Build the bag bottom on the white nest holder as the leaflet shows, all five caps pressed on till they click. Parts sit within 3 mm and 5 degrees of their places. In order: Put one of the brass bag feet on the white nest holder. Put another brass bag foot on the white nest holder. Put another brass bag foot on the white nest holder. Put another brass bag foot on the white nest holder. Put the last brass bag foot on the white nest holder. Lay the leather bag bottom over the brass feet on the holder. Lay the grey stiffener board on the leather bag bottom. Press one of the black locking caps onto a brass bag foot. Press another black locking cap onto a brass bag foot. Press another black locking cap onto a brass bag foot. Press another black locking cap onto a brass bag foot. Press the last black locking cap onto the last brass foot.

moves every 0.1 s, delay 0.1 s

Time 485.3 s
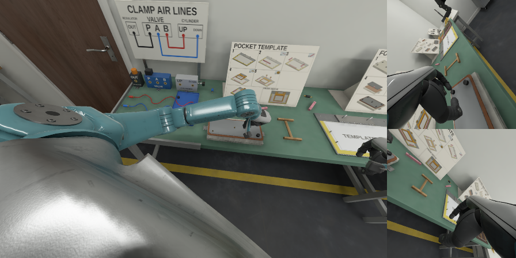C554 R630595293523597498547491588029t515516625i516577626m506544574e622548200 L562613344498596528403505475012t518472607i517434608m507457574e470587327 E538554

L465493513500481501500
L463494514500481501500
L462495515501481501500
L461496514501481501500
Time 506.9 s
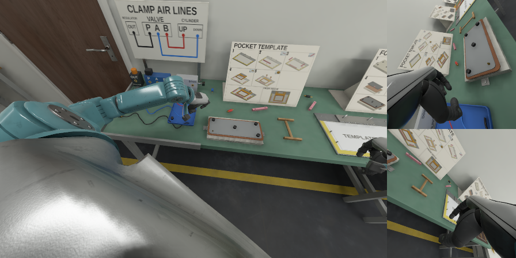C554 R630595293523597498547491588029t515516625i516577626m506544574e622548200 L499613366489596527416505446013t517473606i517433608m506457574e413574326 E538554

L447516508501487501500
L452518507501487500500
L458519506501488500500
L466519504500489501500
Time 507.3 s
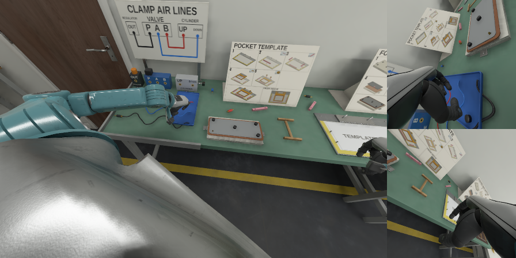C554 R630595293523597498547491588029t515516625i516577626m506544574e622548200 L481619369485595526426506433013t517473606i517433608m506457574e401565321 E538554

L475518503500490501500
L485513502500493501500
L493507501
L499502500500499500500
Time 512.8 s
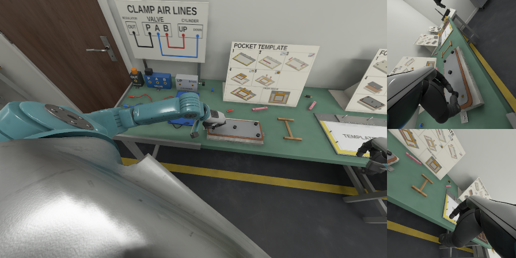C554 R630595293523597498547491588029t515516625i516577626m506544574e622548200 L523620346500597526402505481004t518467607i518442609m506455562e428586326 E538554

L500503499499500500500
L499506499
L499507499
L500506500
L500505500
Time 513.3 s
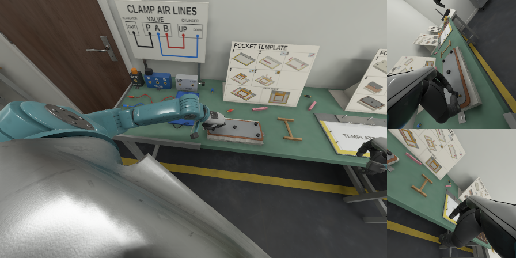C554 R630595293523597498547491588029t515516625i516577626m506544574e622548200 L523622346500597525402505481004t518467607i518442609m506455562e428586325 E538554

L500505500
L500505500
L500506500
L500506500
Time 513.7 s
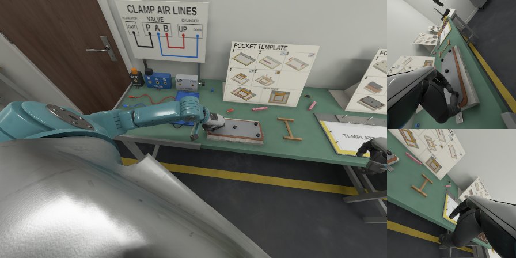C554 R630595293523597498547491588029t515516625i516577626m506544574e622548200 L523624346500597525402505481004t518467607i518442609m506455562e428587324 E538554

L500506500
L500509500
L500510500
L500510500
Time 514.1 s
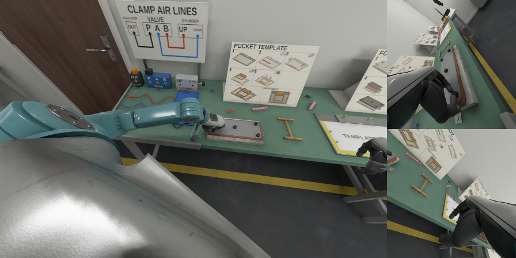C554 R630595293523597498547491588029t515516625i516577626m506544574e622548201 L524625346501597526402506481004t518467606i518441608m506455562e428587324 E538554

Lt500496499i501506498
L500505500t500499500i500502500
L499502500t500501500i500500501
L500500500t500502500i500499500
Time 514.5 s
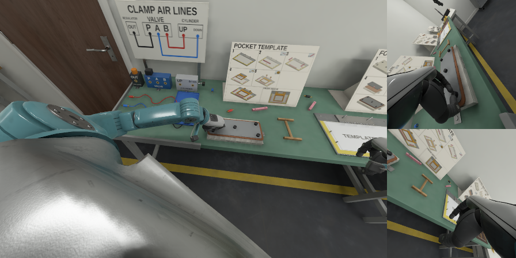C554 R630595293523597498547491588029t515516625i516577626m506544574e622548201 L523625346501597525402506481004t517467606i518441608m506455562e428587324 E538554

L500498500t500503501i500497500
Lt500503500
L500498500t500504500i499494500m500501504
Lt500502500m500501506
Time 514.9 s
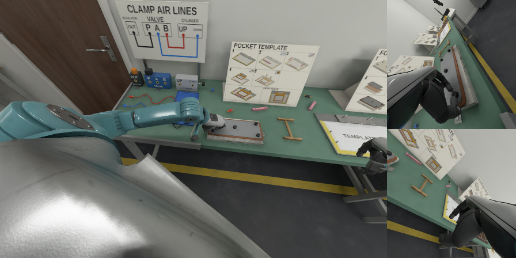C554 R630595293523597498547491588029t515516625i516577626m506544574e622548200 L523624346500597525402505481009t517471606i518438608m506455563e428587324 E538554

hold
Lm500500506
L499494501t499505501i499495500m500500506
L498483502t499510501i499490499
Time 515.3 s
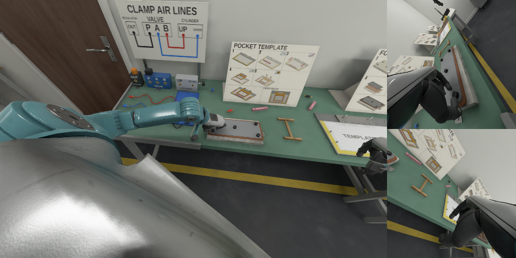C554 R630595293523597498547491588029t515516625i516577626m506544574e622548200 L523624346500597525402505481013t517473607i517433608m506456571e428587324 E538554

L491475509t498510500i499490499m500500503
L481472519
L473472527t500503499
L469472530
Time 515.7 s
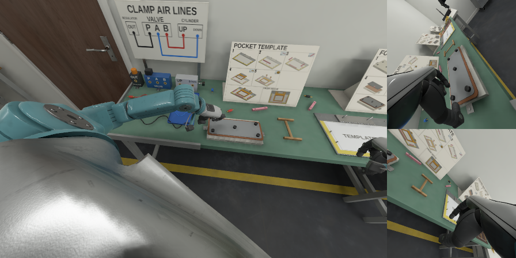C554 R630595293523597498547491588029t515516625i516577626m506544574e622548200 L518614351500597525402505481028t516482607i516424607m506456574e424582327 E538554

L470474529
L474476526
L478480522
L483484518
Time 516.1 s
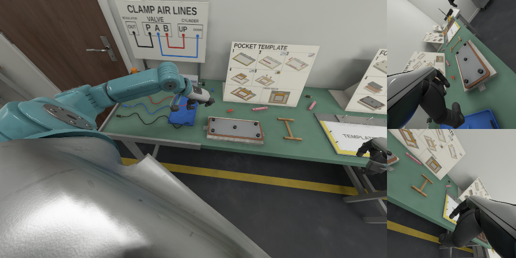C554 R630595293523597498547491588029t515516625i516577626m506544574e622548200 L506603363500597525402505481028t516483606i516423607m506456574e414568330 E538554

L488490512
L495495505
L499499501
hold
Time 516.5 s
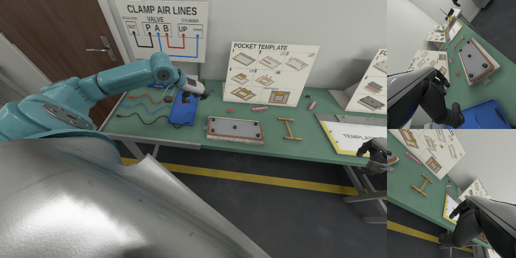C554 R630595293523597498547491588029t515516625i516577626m506544574e622548200 L502599367500597525402505481028t516483606i516423607m506456574e410562331 E538554

hold
hold
hold
hold
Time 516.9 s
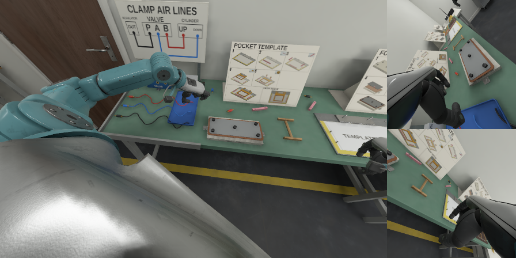C554 R630595293523597498547491588029t515516625i516577626m506544574e622548200 L502599367500597525402505481028t516483606i516423607m506456574e410562331 E538554

hold
hold
hold
hold
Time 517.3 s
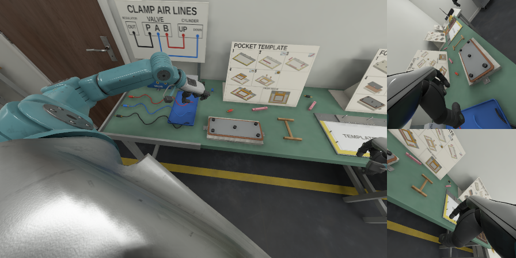C554 R630595293523597498547491588029t515516625i516577626m506544574e622548200 L502599367500597525402505481028t516483606i516423607m506456574e410562331 E538554

done
